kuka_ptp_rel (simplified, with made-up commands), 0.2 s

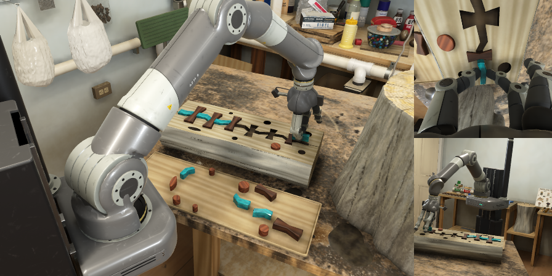R joints -18 50 -8 73 -15 62 -30, 743 146 152, 10 -5 -99, 90 44 7, 9, tips 0 -16 176, 30 95 176, 0 16 177, -30 103 173. Torso joints 843. Base. Camera -34 -510 794, 43 70 -57, 85 -52 0

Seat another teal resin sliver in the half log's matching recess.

PTP_REL {A1 3.62, A2 1.25, A3 2.73, A4 -1.74, A5 2.68, A6 1.87, A7 -4.08}
GRIP(0.0)
